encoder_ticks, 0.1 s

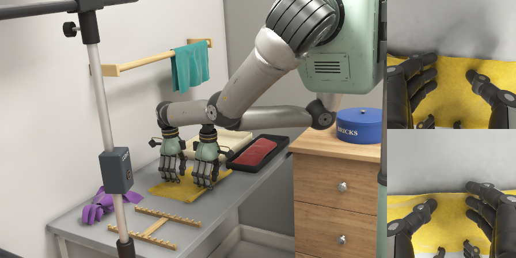R joints 12 -4 -36 87 19 -97 -72, 486 2 783, 6 1 -100, 0 100 1, 40, tips 0 -30 145, 23 28 147, 0 28 147, -23 28 147. L joints 42 -14 -16 40 -18 -86 130, 625 -2 780, -5 0 -100, 1 -100 0, 40, tips 0 30 145, 23 -28 147, 0 -28 146, -23 -28 147. Torso joints 802. Base. Camera -245 1092 1393, 55 -78 -31, -83 -55 -9
2188,1998,1640,3043,2261,946,1225,40,0,-30,145,23,28,147,0,28,147,-23,28,147,2524,1889,1872,2498,1843,1073,3522,40,0,30,145,23,-28,147,0,-28,146,-23,-28,147,802,0,0,2048

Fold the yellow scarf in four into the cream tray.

2187,1998,1640,3040,2260,948,1225,40,0,-30,145,23,28,147,0,28,147,-23,28,147,2524,1890,1871,2495,1844,1076,3521,40,0,30,145,23,-28,147,0,-28,146,-23,-28,147,802,0,0,2048
